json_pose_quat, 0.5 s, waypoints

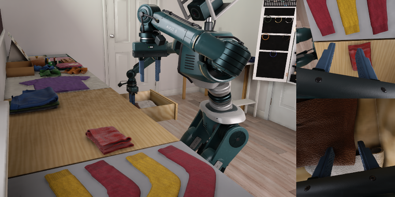R 316 -628 721, -1 2 -100, 21 -98 -2, 47. L 360 327 1125, -1 2 -100, 100 0 -1, 41. Base. Camera 519 1219 1337, -16 -94 -30, -99 17 1
{"right": {"position": [0.316, -0.628, 0.721], "rotation": [0.011, -0.995, -0.103, 0.003], "gripper": 0.047}, "left": {"position": [0.360, 0.327, 1.125], "rotation": [0.012, -0.706, -0.709, -0.003], "gripper": 0.041}, "base": [0.000, 0.000, 0.000]}

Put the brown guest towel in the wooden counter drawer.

{"right": {"position": [0.318, -0.629, 0.692], "rotation": [0.010, -0.994, -0.112, 0.007]}}
